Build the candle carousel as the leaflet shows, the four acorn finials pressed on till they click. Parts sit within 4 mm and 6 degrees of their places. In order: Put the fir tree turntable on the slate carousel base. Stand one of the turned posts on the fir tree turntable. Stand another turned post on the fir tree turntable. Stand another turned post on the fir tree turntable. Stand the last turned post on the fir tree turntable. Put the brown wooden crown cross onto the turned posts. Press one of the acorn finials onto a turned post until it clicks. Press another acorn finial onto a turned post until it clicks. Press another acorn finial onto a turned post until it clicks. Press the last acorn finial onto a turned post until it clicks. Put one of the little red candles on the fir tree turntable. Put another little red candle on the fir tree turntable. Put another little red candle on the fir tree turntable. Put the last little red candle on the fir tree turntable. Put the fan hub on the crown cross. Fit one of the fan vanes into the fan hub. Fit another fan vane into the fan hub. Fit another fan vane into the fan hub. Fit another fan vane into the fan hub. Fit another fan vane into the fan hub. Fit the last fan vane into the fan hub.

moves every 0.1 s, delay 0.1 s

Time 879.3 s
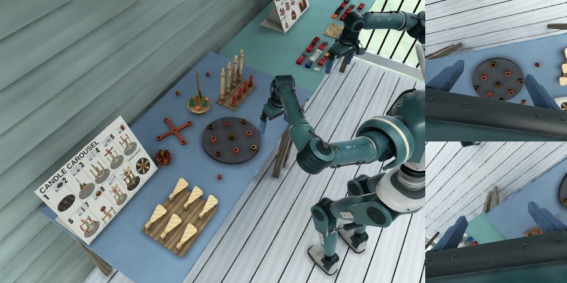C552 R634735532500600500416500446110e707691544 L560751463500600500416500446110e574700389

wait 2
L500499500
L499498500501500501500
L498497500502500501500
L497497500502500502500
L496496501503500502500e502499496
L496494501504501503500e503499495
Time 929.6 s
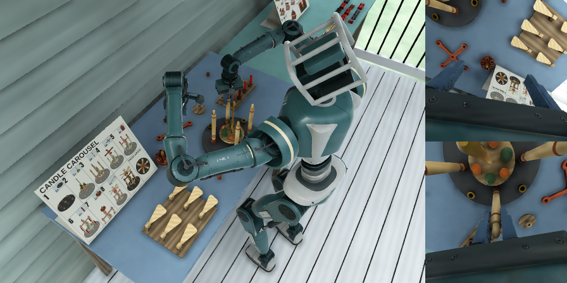C552 R518773518501600500405501470019e582707554 L467740455500600500471500404110e477714386

hold
hold
R500498500 L500500501500500500462
R500492500 L500500505
R499485500501500500500 L499502510
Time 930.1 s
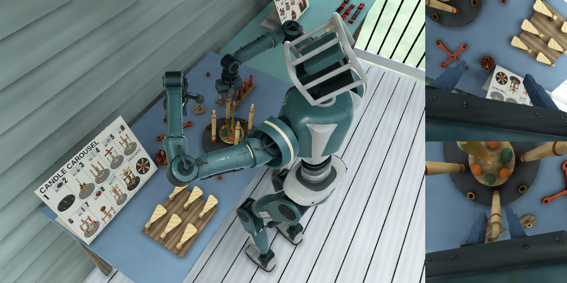C552 R518772518501600499405501470034e582706555 L467740455500600500471500404096e477713386

R499478500 L496515520500499500500
R500473500 L493529529500498500500
R500472501e504484497 L491540537500498500500
R501473502 L490546543500498500500
R508477509 L489548545501498500500
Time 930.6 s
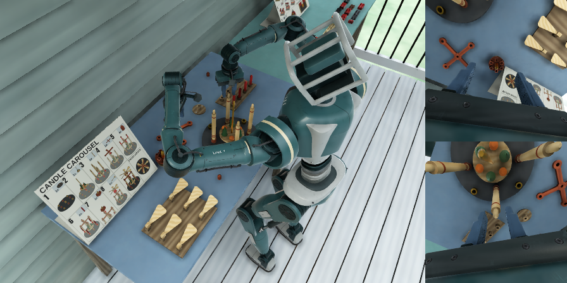C552 R518758518501600500404501470034e584699553 L464756471500600499474499403072e472714399

R516484519 L489549545501498500500
R528496532 L489549545501498501500
R536508542 L489549545501498501500e496510543
R541515547e549509528 L489549545501498501500e499513546
R542517547e551509524 L489547544501498501500
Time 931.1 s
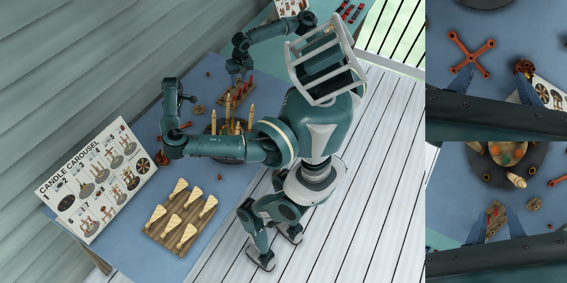C552 R533758535501600500405501470034e602701564 L458782495500600499478499402072e469721421

R542517547e552511520 L490544540501498500500
R542518548e552515516 L491539535
R542517548e550514511 L493531526
R541517547500500500500 L495523516501499501500
R538515542 L497514507
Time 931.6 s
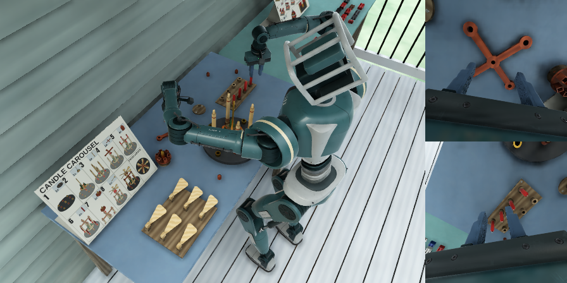C552 R556767560500600500405500470034e629708572 L454801511500600500480500402072e472730440

R533514537 L499507503
R524513527 L500503501
R515511518 L500501500500500500500
R507508509
R503506503
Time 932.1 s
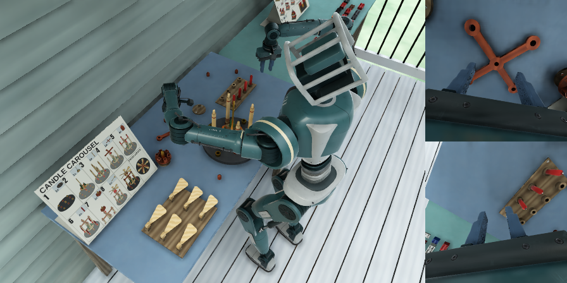C552 R567773573500600499405500470034e642713572 L453803511500600500481500402072e472731441

hold
R500501500
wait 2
L499505500
L498510500
L499517500
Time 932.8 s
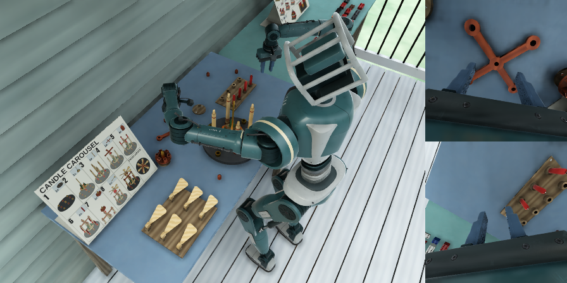C552 R567774573500600500405500470034e642714572 L453804511500600500481500402072e472732441

L499520500
L500521499
L500517500500500500484
L500513500
L500509501500500500460
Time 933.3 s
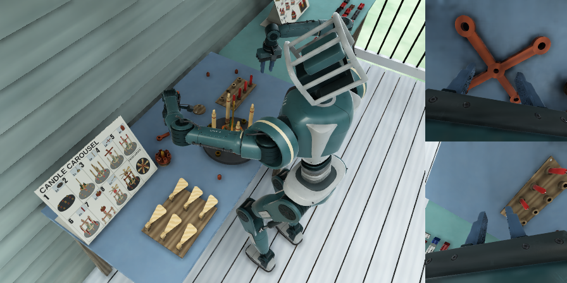C552 R567774573501600500405500470034e642714572 L453814511500600500481500402064e473737443

L500505500500500500460
L500502500500500500460
L500500500500500501460
L500499500500500501490
L500493499500500500490
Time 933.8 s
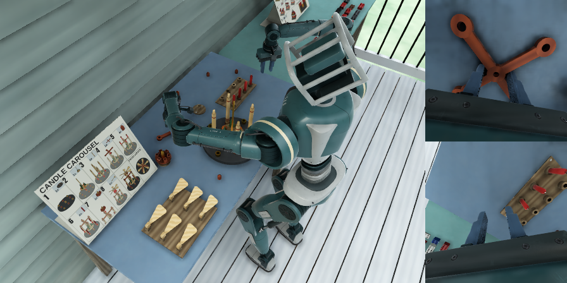C552 R567774573500600500405500470034e642714572 L453815511499600500480500402041e474737443

L501485499500500500490
L508472498500501500500
L517460497500503500500
L523450495500504500500
L527446494499504499500
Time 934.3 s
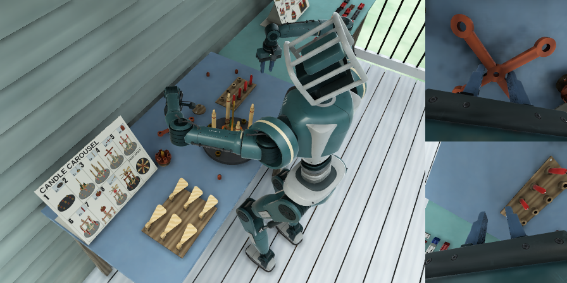C552 R567774573501600500405500470034e642714572 L457802510499600500478500402041e471729437

L529444493499504499500
L530444494500504499500e499471490
L531444493500505500500
L532445493499505500500
L535448492499506499500
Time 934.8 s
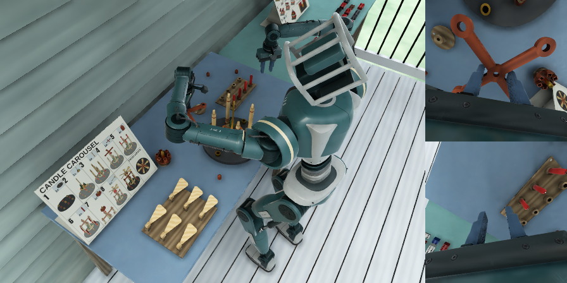C552 R567774573501600500405500470034e642714572 L473772507499600501470500405041e471715432

L540452491499506499500
L545456490499507499500
L549461490499508499500
L553468489500509500500
L556476488500509500500e507480508
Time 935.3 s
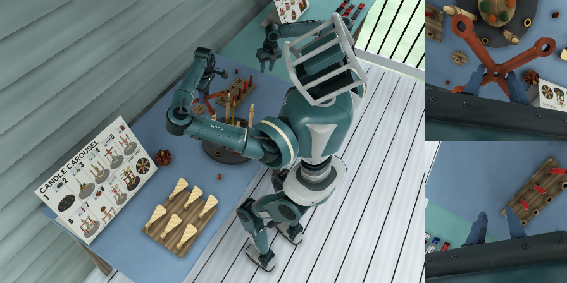C552 R567774573501600500405500470034e642714572 L496749503500600500458500409041e473704432

L553485488499508499500
L547492490499507499500
L535499493500505499500
L523503495500504499500
L512505497
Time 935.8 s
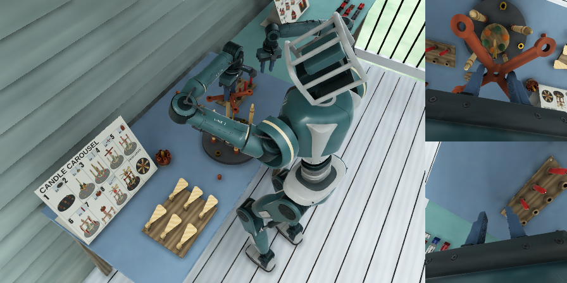C552 R567774573501600500405500470034e642713572 L520743498500600500447500415041e476699438

L504505499
hold
L500501500
hold
hold
L500504500
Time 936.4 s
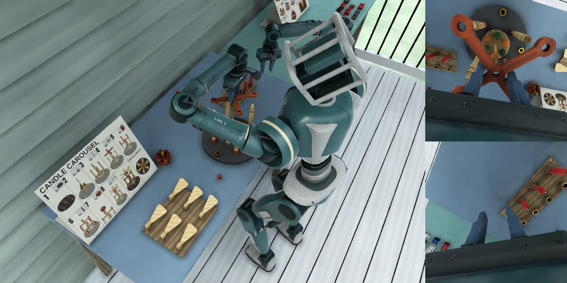C552 R567774573501600500405500470034e642713572 L522745497500600500446500416041e476699438

L500507501
L500508501
L500507500
L500508500
L500510500
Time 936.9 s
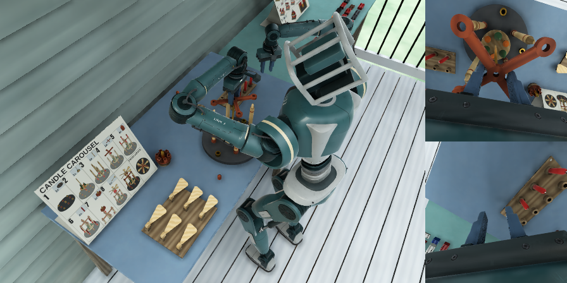C552 R567774573500600500405500470034e642713572 L522749497500600500446500416041e475701439

L501514500
L500516500e499504500
L500514500
L500511500
L500509500
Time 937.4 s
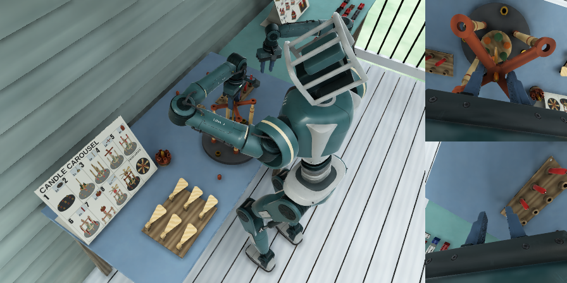C552 R567774573501600500405500470034e642713572 L522756497500600500446500416041e475704439

L500508500
L500509500
L500511500
L500511500
L500509500
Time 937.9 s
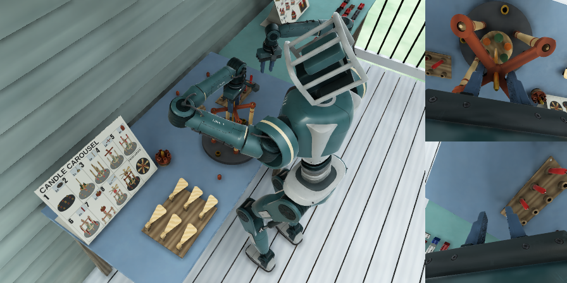C552 R567774573501600500405500470034e642713572 L522762497500600500446500416041e474707439

L500505500
hold
hold
L500500500500501500517
hold
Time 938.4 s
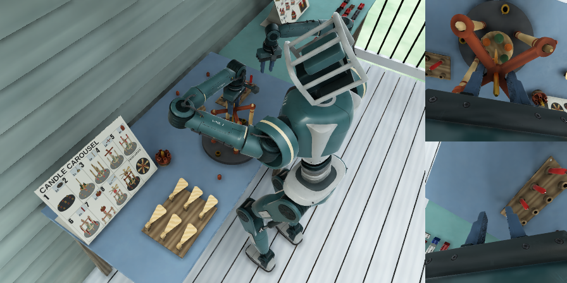C552 R567774573500600500405500470034e642713572 L522763497500600500446500416045e474707439

L500500500500500500500
hold
L500497500
L500490500
L500483501
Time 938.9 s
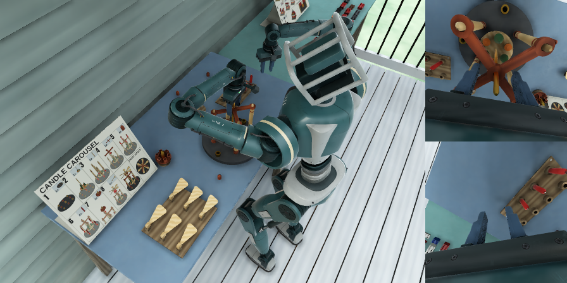C552 R567774573501600500405500470034e642713572 L522761497500600500446500416058e474707439

L500477501
L500474500
L500474500
L498475497
L493477492e501488488
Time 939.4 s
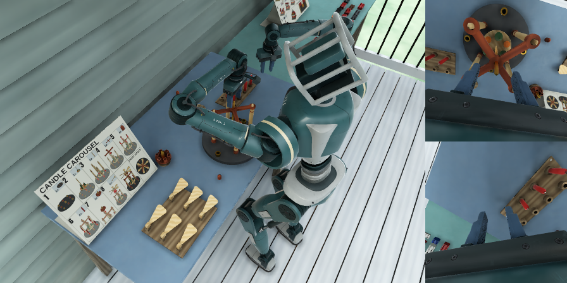C552 R567774573501600500405500470034e642713572 L521748497500600500446500416058e475701438

L484484483
R500500500 L473495470
L465505461
L461511457
L460513456e497522438
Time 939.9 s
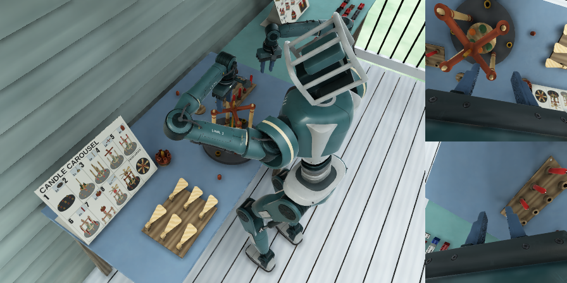C552 R567774573500600500405500470034e642713572 L507746481501600501446501416058e471706416

L460513455e504520438
L460513455
L460514455
L460514455
L460515455
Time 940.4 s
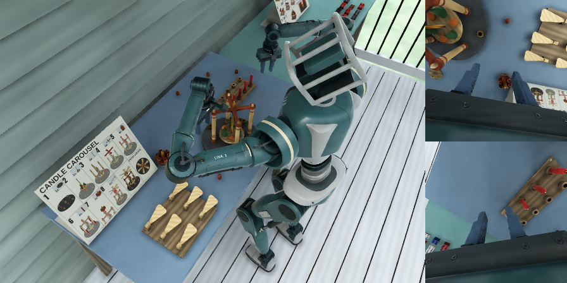C552 R567774573500600500405500470034e642714572 L486753457501600501446501416058e477718384

L461517456
L462521458
L466525463
L472528470
L481527480
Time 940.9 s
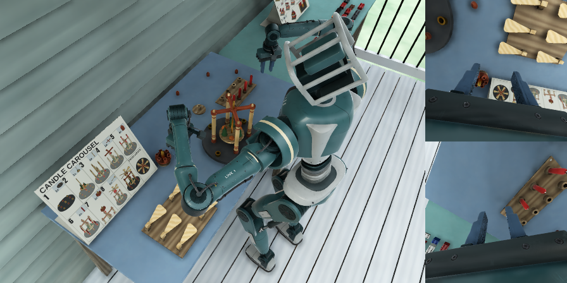C552 R567774573500600500405500470034e642714572 L467765435501600500446501416058e490725365

L490522490
L496516496
L498510499
L499504500
hold
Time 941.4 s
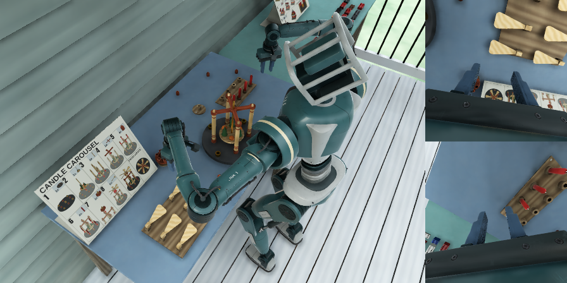C552 R567774573500600500405500470034e642714572 L464773432500600500446500416058e492726363

hold
B500500504
B500498514
B501495529
B501493543
B501491556
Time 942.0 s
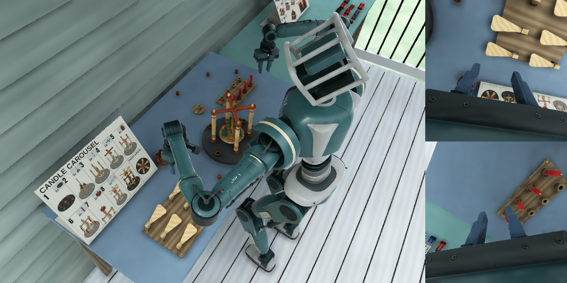C552 R561774572500600500406500465034e633714577 L466773426500600500451500413058e500726357

B501489565
B501488571
B501488573
B501488572
B501489567
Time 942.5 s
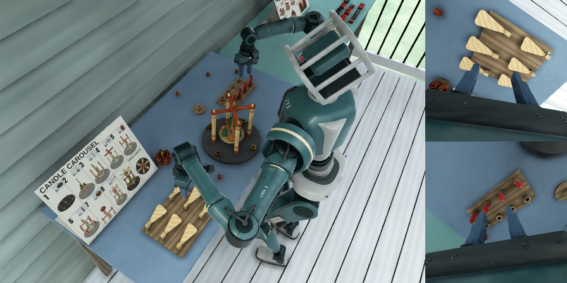C552 R535774564501600500418500443034e603714587 L480773399500600500474500404058e530726340

B501490559
B500492548
B500494535
B500497520
hold
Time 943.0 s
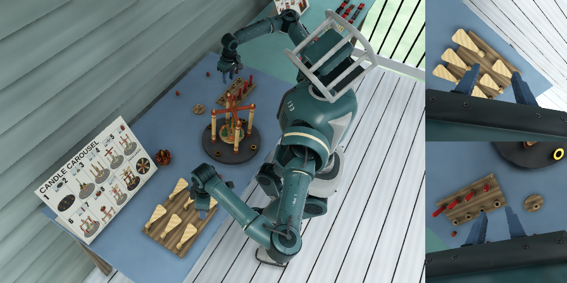C552 R518774555501600500430501429034e583713589 L494773382500600500492500400058e551726334

hold
hold
hold
hold
R502496505 L501498505500500500488
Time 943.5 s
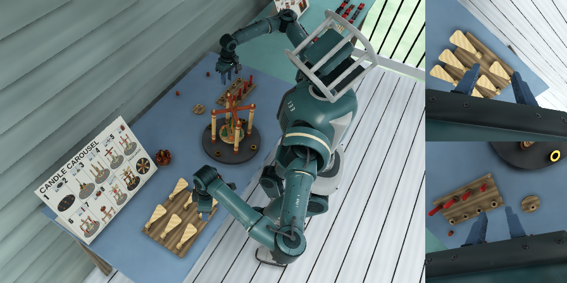C552 R518774554501600500430500429034e584714589 L494773382500600500492500400058e551726333

R504492512 L503498512500499500500
R509493528 L506505526500498500500
R515497543 L508516539500498500500
R519499554 L511523550500497500500
R520500557 L512526556500497500500
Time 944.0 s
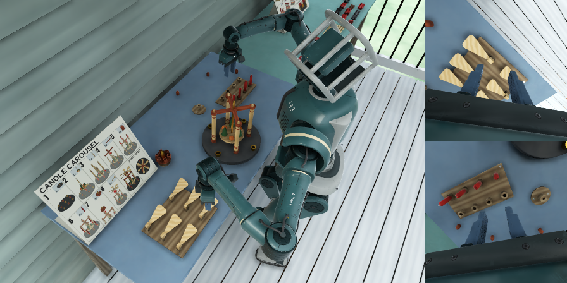C552 R524772571500600500430500429034e595716592 L497778398500600500496500400046e541725337

R518500553e526503504 L513528557500497500500
R516501546 L513528557501496500500
R511502534 L513528557501496500500e452504537
R508505522 L512527557501497500500
R504506512 L511525552500497500500
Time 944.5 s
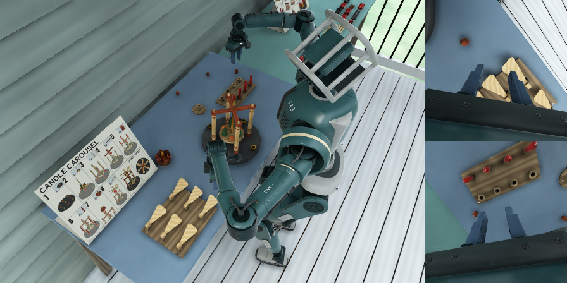C552 R531773593500600500430500428034e605718594 L503793428500600499502499400046e516727355

R501506505 L510523544500497500500
L507519531501498500500
L504515520
L501510510501499500500
L500506504
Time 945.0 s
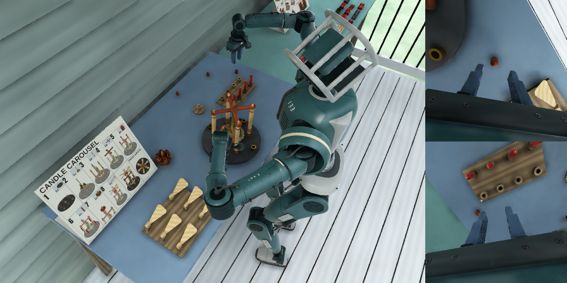C552 R531774594501600500430500428034e606718594 L507803443500600499505499400046e505733370

hold
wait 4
R501500500
hold
hold
hold
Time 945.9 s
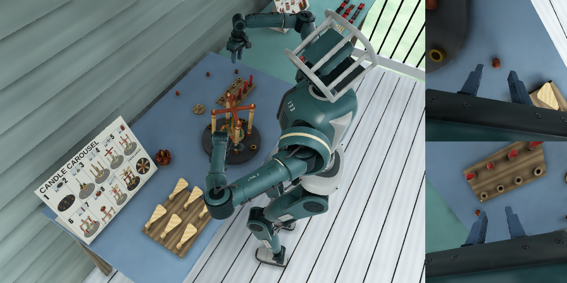C552 R531774594501600500430500428034e606718594 L506803444500600500505500400046e505734370

L500505500
L500511499
L500517499
L500520500
L500519500e498504506
L500516500500500501486e499505504
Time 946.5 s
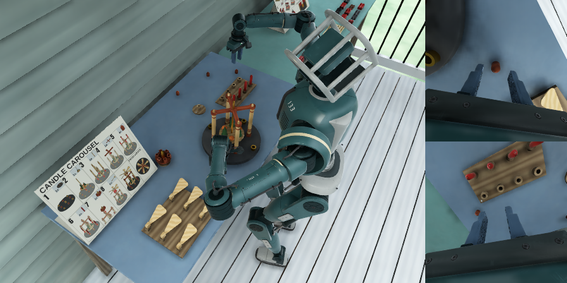C552 R531774594501600500430500428034e606718594 L506811443500600500505500400046e505737371

L499512500500500501500e500505502
L500509500500500500460
L500504500500500500465
hold
L500500500
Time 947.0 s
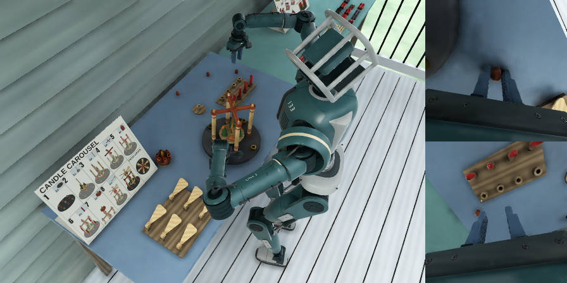C552 R531774594501600500430500428034e606718594 L506816443499600499505499400017e505738372

L500499500
L500493500
L500485500
L501471501
L502457503
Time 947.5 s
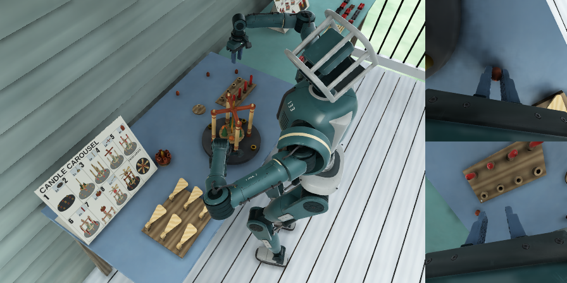C552 R531774594501600500430500428034e606718594 L506811443499600499505500400017e505735371

L504447508
L507443511
Re500501500 L510442515e492472515
L512444519e491470521
Re500500500 L514446524
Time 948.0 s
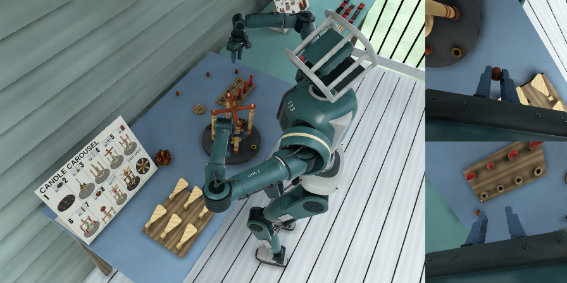C552 R531774594501600500430500428034e606719594 L510782449499600500506500400017e502722376

L517448528
L519452534
L522460536
L522469536
L520478533
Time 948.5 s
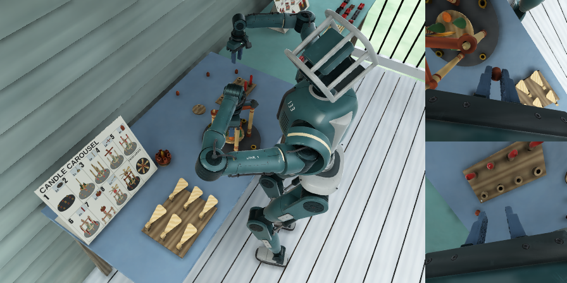C552 R531774594501600500430500428034e606718594 L520757466500600500505500400017e498707397

L515489525
L510498517
L505503509
L502504503
L500503500
